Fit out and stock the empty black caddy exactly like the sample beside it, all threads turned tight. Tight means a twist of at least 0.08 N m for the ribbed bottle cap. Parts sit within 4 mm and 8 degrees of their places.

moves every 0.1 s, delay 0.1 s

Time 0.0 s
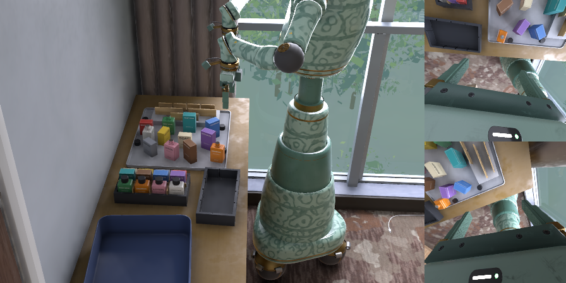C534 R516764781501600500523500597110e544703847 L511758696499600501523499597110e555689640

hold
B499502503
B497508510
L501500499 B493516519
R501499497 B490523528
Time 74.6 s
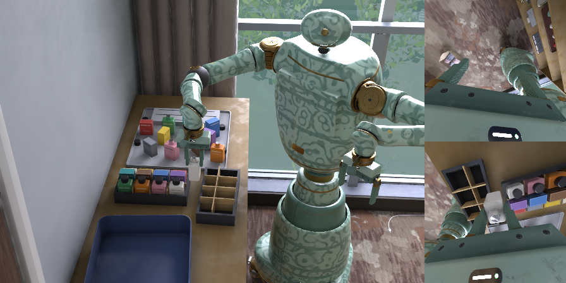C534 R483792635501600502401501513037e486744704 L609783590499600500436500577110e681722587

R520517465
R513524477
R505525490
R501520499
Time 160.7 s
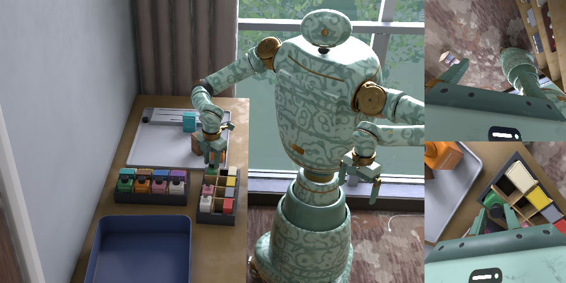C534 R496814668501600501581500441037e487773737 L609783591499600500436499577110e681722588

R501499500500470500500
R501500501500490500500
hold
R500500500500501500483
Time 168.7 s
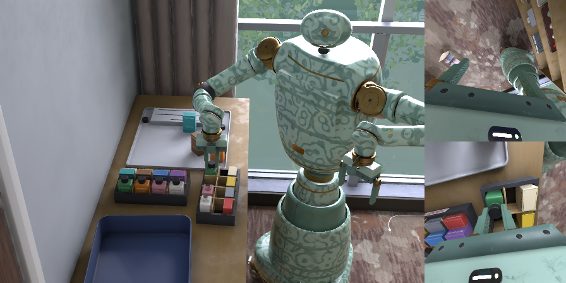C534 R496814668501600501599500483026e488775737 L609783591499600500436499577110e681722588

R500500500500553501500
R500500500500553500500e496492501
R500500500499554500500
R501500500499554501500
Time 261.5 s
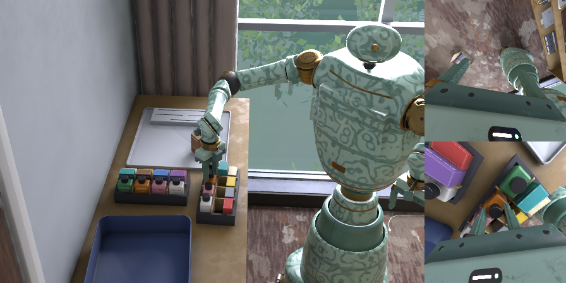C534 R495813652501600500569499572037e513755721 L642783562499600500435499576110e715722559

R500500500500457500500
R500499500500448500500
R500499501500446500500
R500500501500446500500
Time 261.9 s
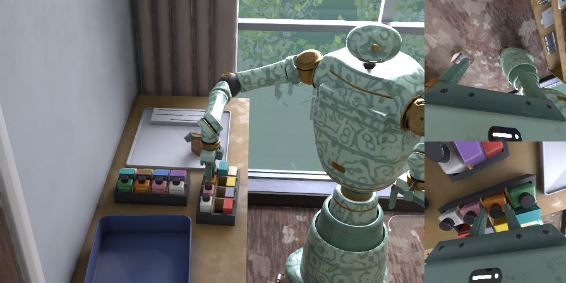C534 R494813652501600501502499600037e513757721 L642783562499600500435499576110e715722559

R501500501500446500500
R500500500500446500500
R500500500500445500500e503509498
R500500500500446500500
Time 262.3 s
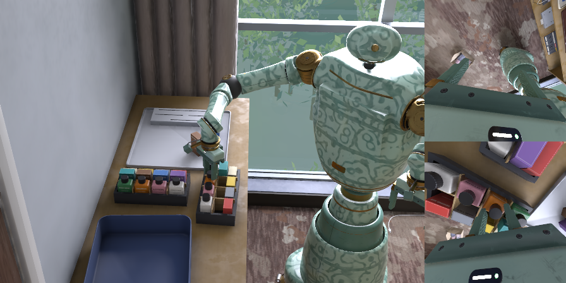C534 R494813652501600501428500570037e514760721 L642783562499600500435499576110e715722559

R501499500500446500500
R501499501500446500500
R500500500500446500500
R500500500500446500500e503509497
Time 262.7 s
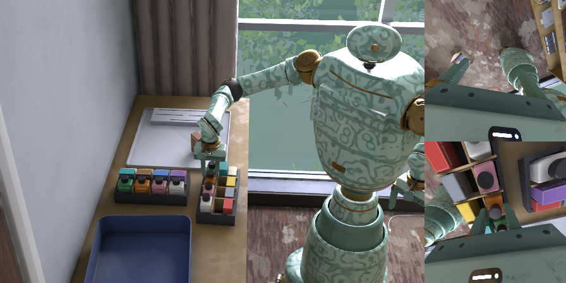C534 R495813652501600501400501505037e515762721 L642783562499600500435499576110e715722559

R500499500500446500500
R501500501500445500500
R500500501500446500500
R500500500500447500500
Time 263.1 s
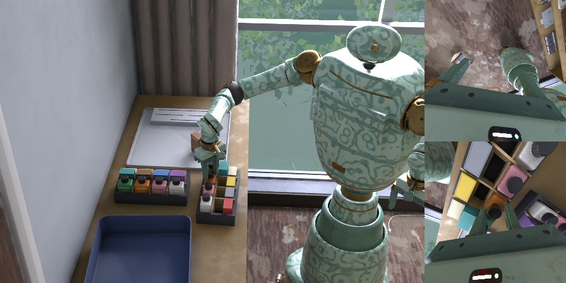C534 R495813652501600501429501430037e516766720 L642783562499600500435499576110e715722559

R500500500500447500500e504509497
R500499500500446500500
R501500500500446500500
R500500501500446500500
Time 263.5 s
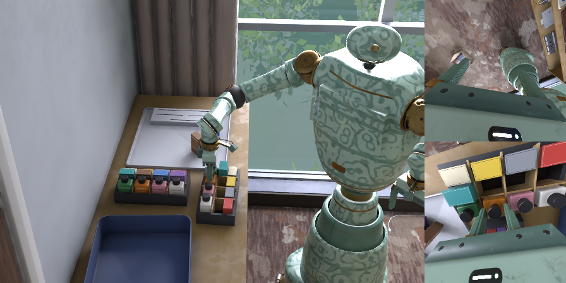C534 R494813652501600501513501401037e518770718 L642783562499600500435499576110e715722559

R500500501500447500500e505510497
R500499500500446500500
R501500500500445500500
R500500500500446500500
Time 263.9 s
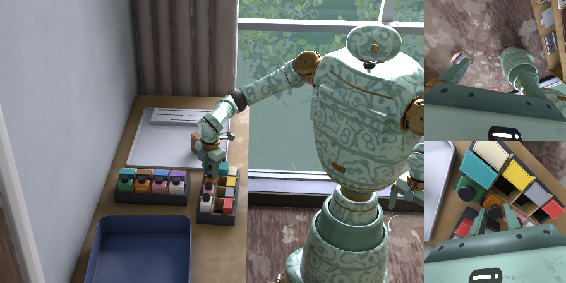C534 R494813652501600501575500434037e519772717 L642783562499600500435499576110e715722559

R500499500500451500500e506509496
R500499500500469500500
R501500500
hold
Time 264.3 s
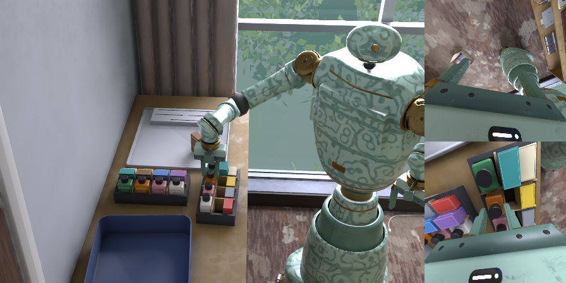C534 R494813652500600501599500487037e521776716 L642783562499600500435499576110e715722559

R500500501500500500483
hold
hold
hold
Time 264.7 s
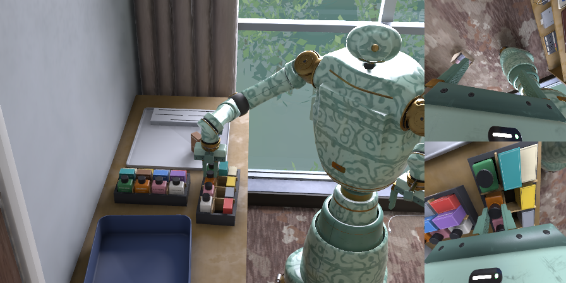C534 R494813652500600501599500487026e521776716 L642783562499600500435499576110e715722559

R500499500500504500500
R500499500500523500493
R500500500500543500504
R500500500500552500500
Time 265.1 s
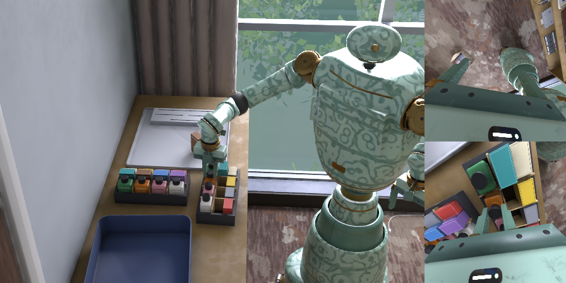C534 R494813652501600501593500464026e521775716 L642783562499600500435499576110e715722559

R500500500500554500500e497493504
R501499500500554501500
R501499500500554501500
R500500500499554500500
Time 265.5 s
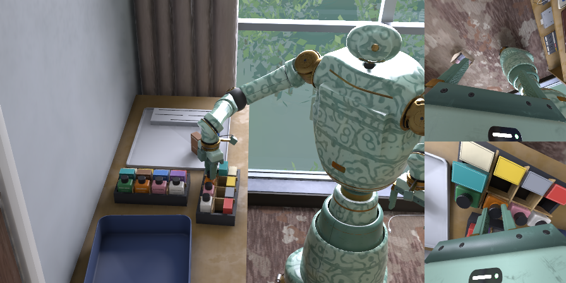C534 R495814652500600502537501407026e519771718 L642783562499600500435499576110e715722559

R500500500499554500500e497495502
R500499500500554500500
R500499500500553500500
R500500500500553500500
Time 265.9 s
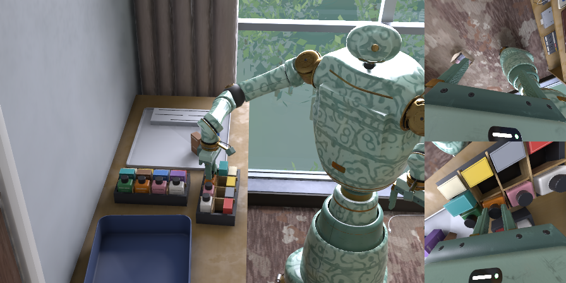C534 R494814652501600501448501415026e517767719 L642783562499600500435499576110e715722559

R501500500500554500500
R501499500500554500500
R500499500500554500500e498496501
R500500500500553500500
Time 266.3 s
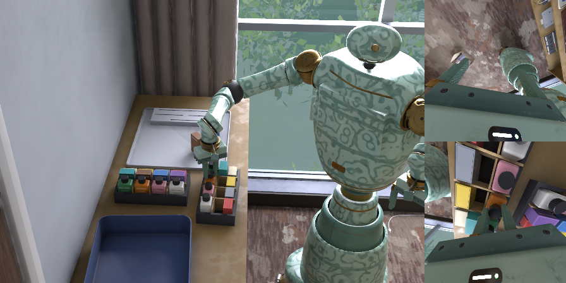C534 R494814652501600501404501471026e516764720 L642783562499600500435499576110e715722559

R501500500500553500500
R501500500500554500500
R500500499500555500500
R500500499500554500500
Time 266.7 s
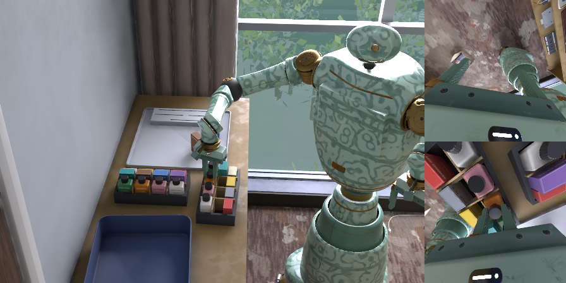C534 R494814652501600501419500559026e514761721 L642783562499600500435499576110e715722559

R500500500500553500500
R501500500500555500500
R501500500500555500500e499497501
R500500500500554500500
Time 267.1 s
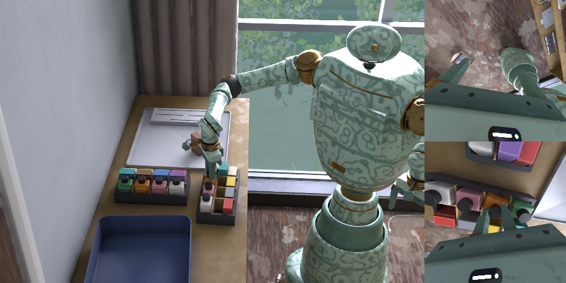C534 R494814652501600501478499597026e514759721 L642783562499600500435499576110e715722559

R500500500500553500500
R500499500500554501500
R500499500499550501500
R500499500499531500500
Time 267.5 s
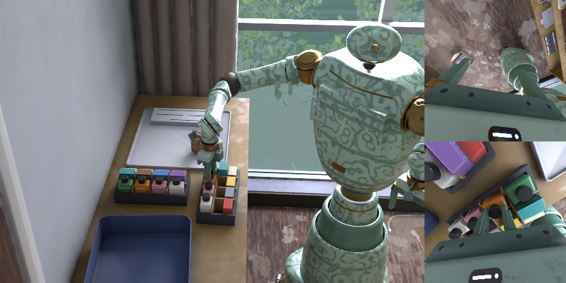C534 R494814652501600501562499578026e513756721 L642783562499600500435499576110e715722559

hold
hold
R501499499500500500500
hold
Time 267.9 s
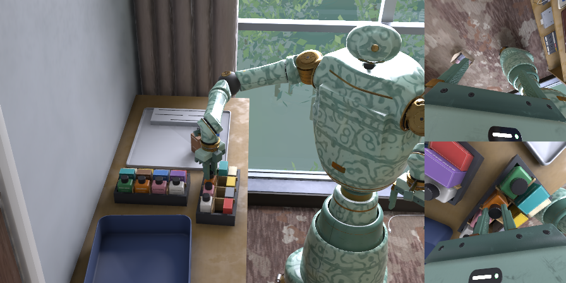C534 R494814652501600501569499572026e513756721 L642783562499600500435499576110e715722559

hold
R500499500500500500511
hold
hold
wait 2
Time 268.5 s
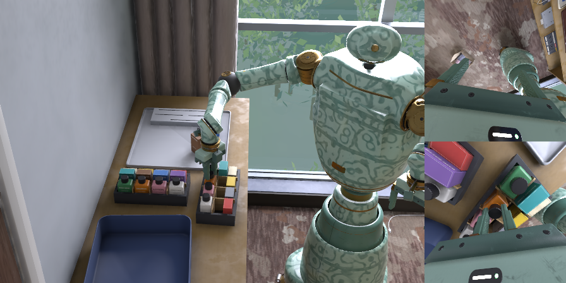C534 R494814652501600501569498572027e513755721 L642783562499600500435499576110e715722559

hold
R500500501499496500500
R500500501500477500500
R501500500500457500500
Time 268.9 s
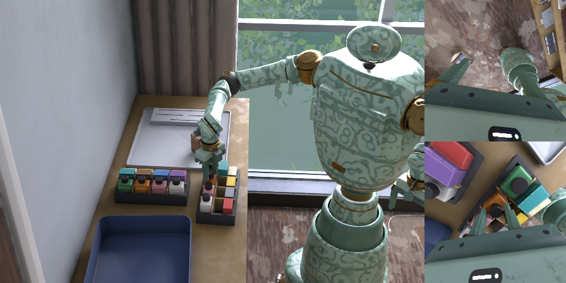C534 R494814652501600500564499577037e513756721 L642783562499600500435499576110e715722559

R501500500500448500500
R500500500500446500500
R500500500500446500500e503509499
R500500501500446500500
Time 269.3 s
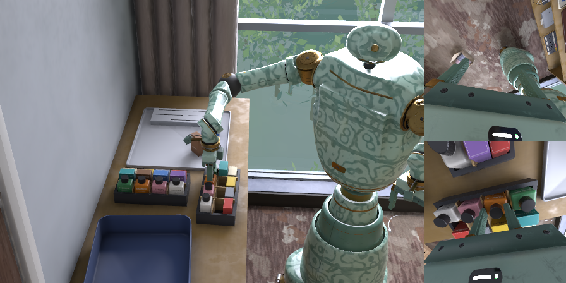C534 R494814652501600501491499600037e514759721 L642783562499600500435499576110e715722559

R500500501500446500500
R501499500500446499500
R501499500500446500500
R500500500500447500500
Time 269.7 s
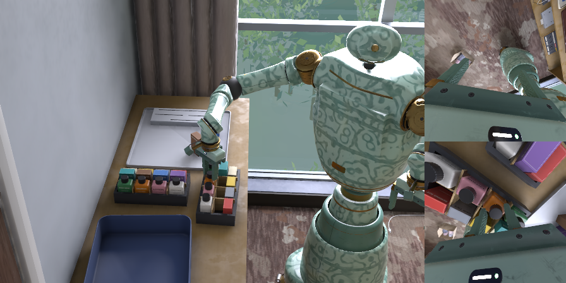C534 R494814652501600500421501561037e515761721 L642783562499600500435499576110e715722559

R500500500500446500500
R500500501500445500500e504509498
R500500501500445500500
R500500500500446500500
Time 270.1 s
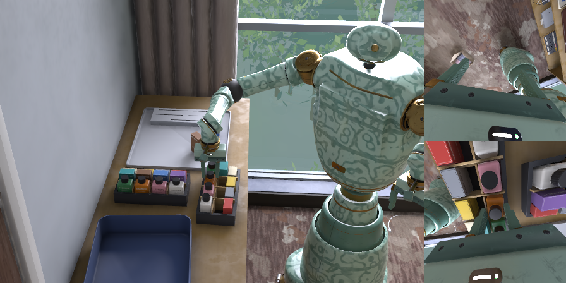C534 R494814652501600501400501493037e516764720 L642783562499600500435499576110e715722559

R500499500500446500500
R500499500500446500500
R501500500500446500500
R501500501500446500500e504510498
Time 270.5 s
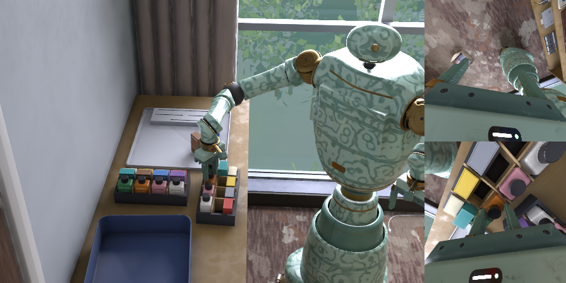C534 R494814652501600501445502416037e517767719 L642783562499600500435499576110e715722559

R500499501500446500500
R500500500500446500500
R500500500499446500500
R500500500499446500500
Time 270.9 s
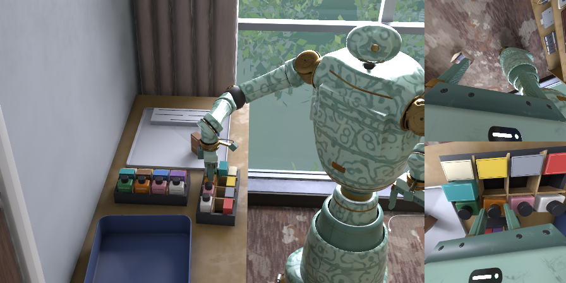C534 R494814652501600501515501401037e518770718 L642783562499600500435499576110e715722559

R500499500500446500500e505509496
R501500500500446500500
R500500501500446500500
R500500501500449500500
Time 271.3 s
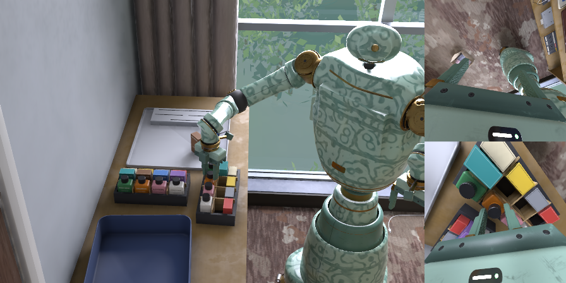C534 R495814652501600501588500452037e520774717 L642783562499600500435499576110e715722559

R500500500500469500500
R500499500500489500500
hold
R500500500500500500483
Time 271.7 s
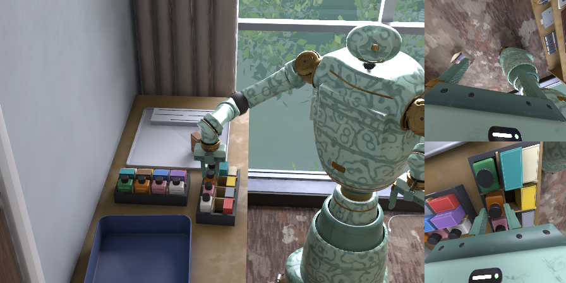C534 R494814652501600501599499489037e521775716 L642783562499600500435499576110e715722559

R501500500
hold
hold
R500500500500504500493e502503499
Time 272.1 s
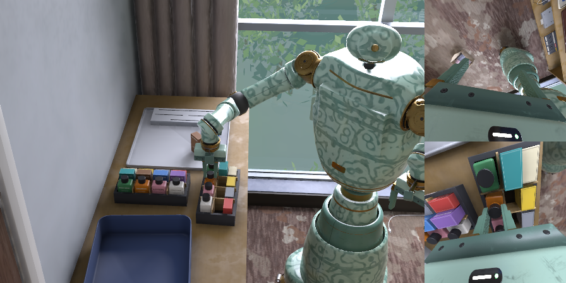C534 R494814652501600501599499489026e521775716 L642783562499600500435499576110e715722559

R500500500500523500504
R500500500500543500500
R500500500500552500500
R500500500500553500500
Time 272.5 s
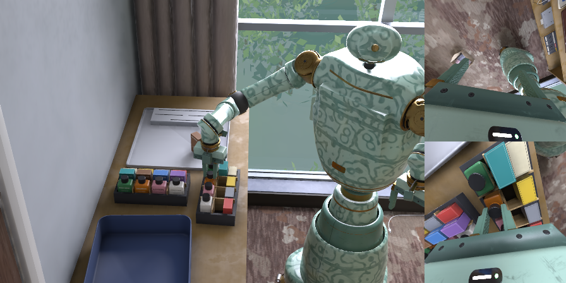C534 R494814652501600501585500448026e520773717 L642783562499600500435499576110e714722559

R501500500500553501500e497495503
R501500500500554501500
R501500500500553500500
R501500500499554500500
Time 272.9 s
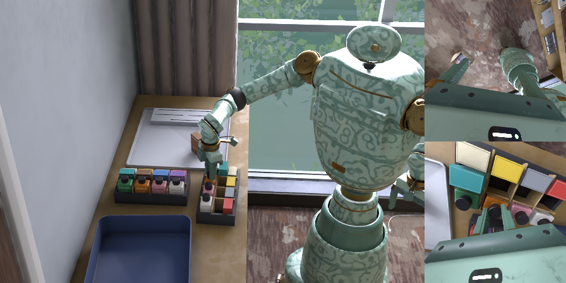C534 R494814652500600501521501402026e518770718 L642783562499600500435499576110e714722559

R501500500499554500500
R500500500500553500500e498495501
R500500499500553499500
R501500499500553500500
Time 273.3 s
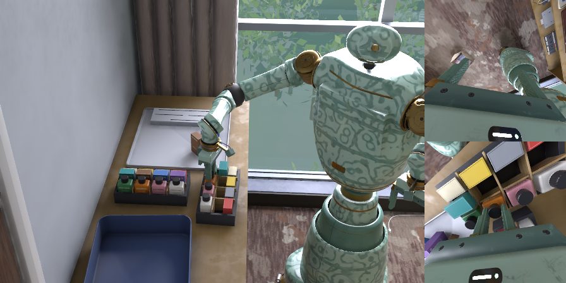C534 R494814652500600501452501412026e517767719 L642783562499600500435499576110e715722559

R501500500500553500500
R500500500499554500500
R500500500500554500500
R500500499500553500500e499497500
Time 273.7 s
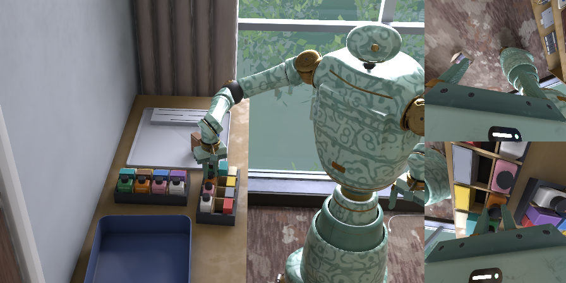C534 R494814652501600501403501475026e516764720 L642783562499600500435499576110e714722559

R500500499500554500500
R501500500500553500500
R501500500499554500500
R500500500499552500500
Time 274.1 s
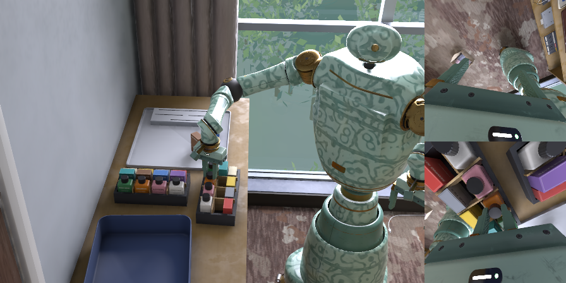C534 R494814652501600501415500552026e515762720 L642783562499600500435499576110e715722559

R500500500500542500500
R500500500500532500500
R500500500500529500500
R500500500500528500500
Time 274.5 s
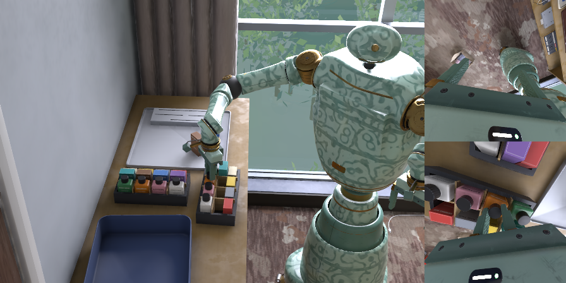C534 R495815652501600501470500595026e514759721 L642783562499600500435499576110e715722559

R500500500500527500500
R500500500500527500500
R500500500500528500500
R500500500500525500500
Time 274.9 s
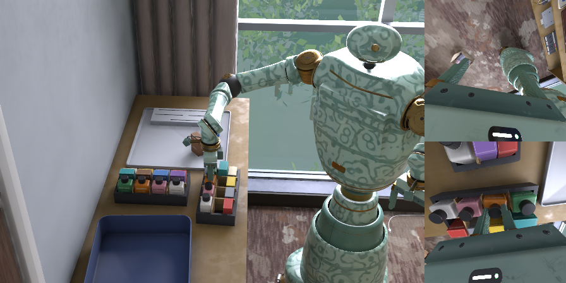C534 R494815652501600501506499600026e513758721 L642783562499600500435499576110e715722559

R500500500500515500500
hold
hold
R500500500500510500500
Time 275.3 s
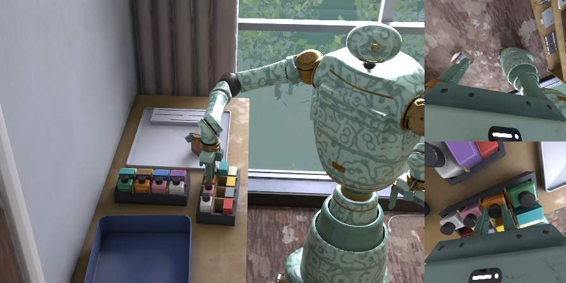C534 R494815652501600501530499596026e513757721 L642783562499600500435499576110e715722559

R500500500500520500500
R500500500500523500500
R500500500500523500500e500501500
R500500500500523501500
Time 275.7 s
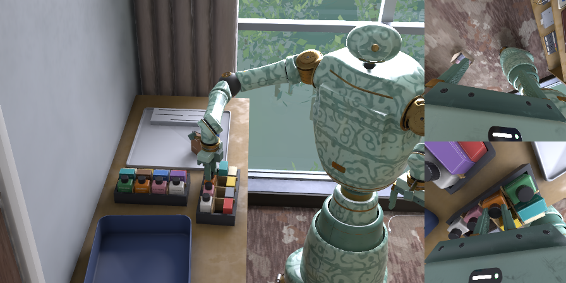C534 R494815652501600501555499584026e513756721 L642783562499600500435499576110e715722559

R500500500500522501500
R500500500500514500500
R500500500500499500500
hold
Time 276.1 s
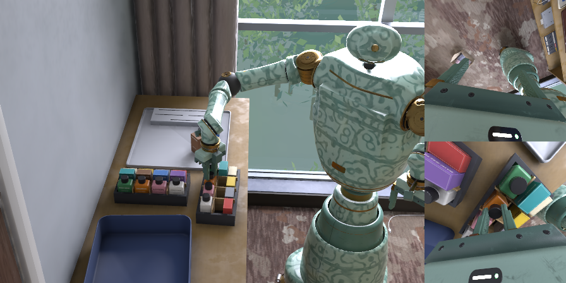C534 R494815652501600501573499569026e513756721 L642783562499600500435499576110e715722559

hold
hold
hold
R501500501500496500500
R501500502500493500500
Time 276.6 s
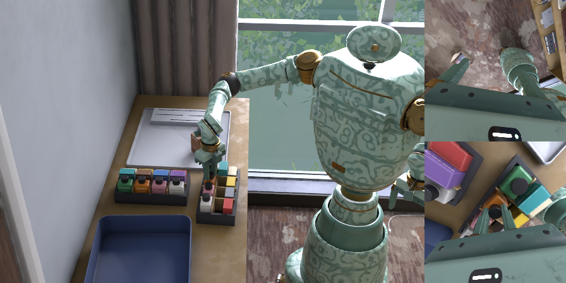C534 R494815652500600501570499571026e513756721 L642783562499600500435499576110e715722559

R501500503
hold
hold
hold
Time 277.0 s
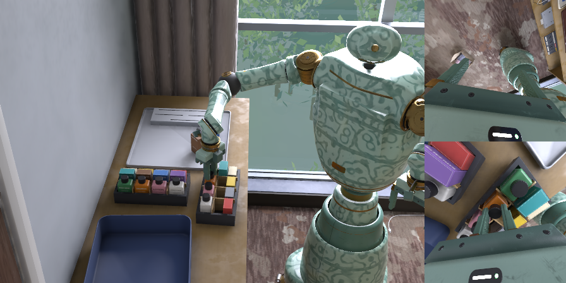C534 R495815653500600501566499575026e513756722 L642783562499600500435499576110e715722559

R500500500500499500510
R500500500500499500509
hold
hold
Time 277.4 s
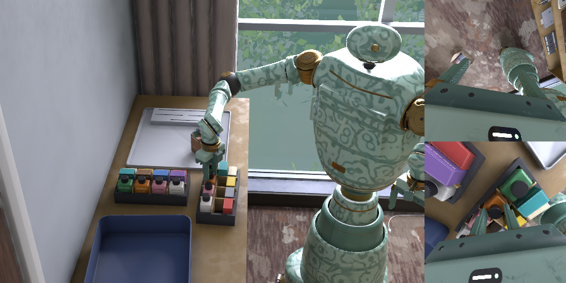C534 R494815653500600501565499576035e513756722 L642783562499600500435499576110e715722559

R500493500
R501483501
R500477507
R499475518
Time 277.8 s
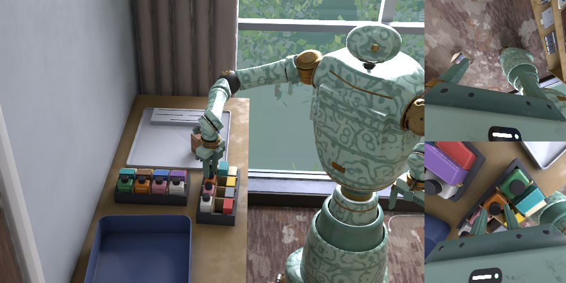C534 R495810653500600501565499576035e513755722 L642783562499600500435499576110e715722559

R499482532500500500510
R499492546500498500500
R499500553500497499500
R498502556500496499500
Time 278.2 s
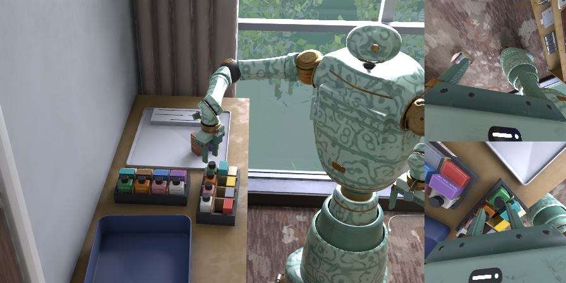C534 R494804672500600500563499577045e516748740 L642783562499600500435499576110e715722559

R498502556500496500500
R498501555500496500500
R498501555501496499500
R498502555501496499500
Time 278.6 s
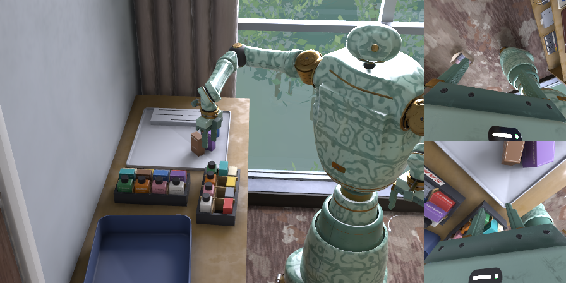C534 R494805693500600500559500581045e523742756 L642783562499600500435499576110e715722559

R499502555500496500500
R499501555500496500500
R499501547500497500500
R499501537500498499500
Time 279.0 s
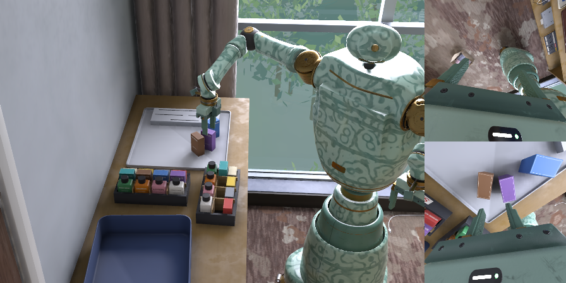C534 R493806717500600500554500584045e535731770 L642783562499600500435499576110e715722559

R499501522
R499500509
hold
hold
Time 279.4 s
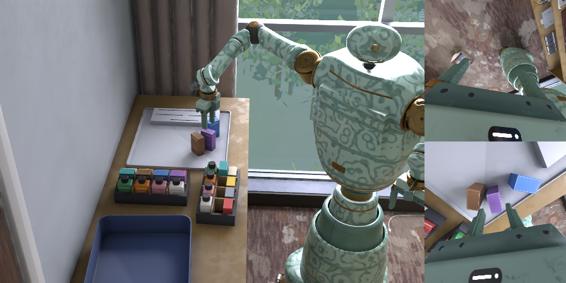C534 R493806725501600500553499585045e540727774 L642783562499600500435499576110e715722559

hold
R500511501500501500500
R499521501500502501500
R499523501
R500520501
